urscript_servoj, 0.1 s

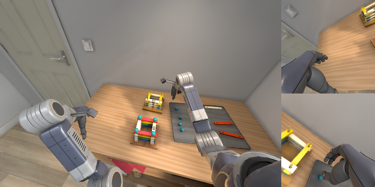R joints 36 51 -31 77 12 -87 24, 613 -384 131, 0 0 -100, 88 -47 0, 24, tips 14 27 124, 24 66 126, 6 66 125, -10 41 66, -21 40 59. L joints -39 45 36 120 -25 -116 -23, 456 143 203, 0 0 -100, -99 12 0, 96, tips 15 12 123, 21 -106 124, 4 -106 125, -13 -107 122, -28 -104 102. Torso joints 535. Base. Camera 117 -22 626, 75 -19 -64, -24 -97 0
servoj([0.6337, 0.8922, -0.5474, 1.3418, 0.2032, -1.5138, 0.4185]) # right
rq_move(192) # right
set_thumb([0.014, 0.027, 0.124]) # right
set_index([0.024, 0.066, 0.126]) # right
set_middle([0.006, 0.066, 0.125]) # right
set_ring([-0.010, 0.041, 0.066]) # right
set_little([-0.021, 0.040, 0.059]) # right
servoj([-0.6872, 0.7836, 0.6328, 2.0885, -0.4389, -2.0168, -0.4053]) # left
rq_move(0) # left
set_thumb([0.015, 0.012, 0.123]) # left
set_index([0.021, -0.106, 0.124]) # left
set_middle([0.004, -0.106, 0.125]) # left
set_ring([-0.013, -0.107, 0.122]) # left
set_little([-0.028, -0.104, 0.102]) # left
set_torso([0.535])
set_base([0.000, 0.000, 0.0000])

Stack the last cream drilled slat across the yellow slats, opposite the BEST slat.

servoj([0.7331, 0.8766, -0.5275, 1.3037, 0.2530, -1.4446, 0.2863]) # right
set_thumb([0.015, 0.028, 0.125]) # right
set_little([-0.022, 0.040, 0.059]) # right
set_base([0.000, 0.000, 0.0002])
